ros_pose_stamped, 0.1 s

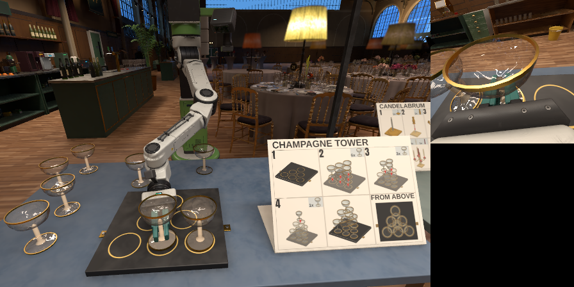R 1105 -40 63, 93 17 -33, 18 -98 0, 15. Base. Camera 1528 78 487, -92 5 -38, 6 100 -1
pose: {position: {x: 1.1053, y: -0.0405, z: 0.0634}, orientation: {x: -0.814, y: -0.071, z: -0.574, w: 0.052}}
gripper: {position: 0.0154}
base: {forward: 0.0000, left: 0.0000, turn_left: 0.000}

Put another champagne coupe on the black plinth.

pose: {position: {x: 1.1055, y: -0.0405, z: 0.0549}, orientation: {x: -0.814, y: -0.071, z: -0.574, w: 0.052}}
gripper: {position: 0.0003}
base: {forward: 0.0001, left: -0.0001, turn_left: 0.000}
